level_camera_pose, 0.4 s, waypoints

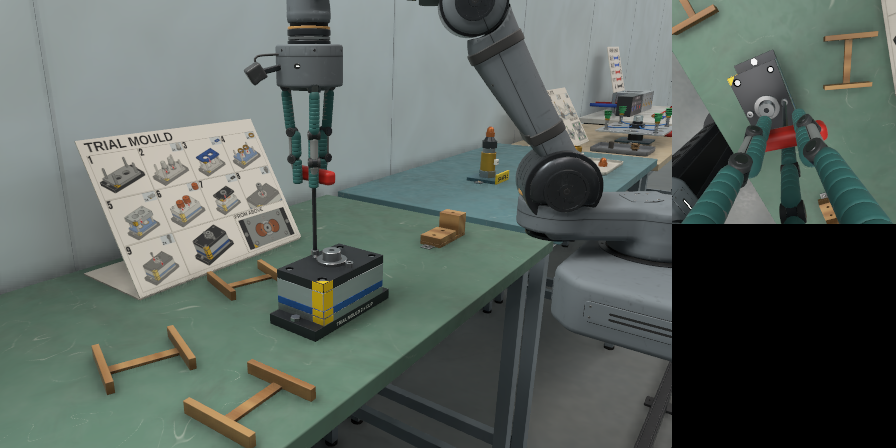R -40 186 852, 0 100 -1, -95 0 30, 29. Base. Camera 411, 0 30 95, 100 1 0
R490547463500600499405500530029 B500500500

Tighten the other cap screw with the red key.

R490547464500600502461499592020
